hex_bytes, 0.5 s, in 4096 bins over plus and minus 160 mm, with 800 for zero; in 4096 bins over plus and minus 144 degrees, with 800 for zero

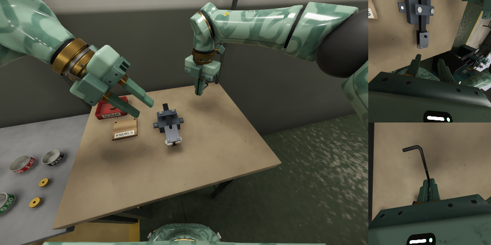R 59 293 411, 0 100 0, 81 0 -59, 4. L -104 202 220, 61 79 -1, 79 -61 6, 43. Base. Camera 390, 0 76 65, 100 0 0

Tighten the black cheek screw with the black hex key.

5EB8986A985576BA57FFF841A209057757FA82CA31800800800
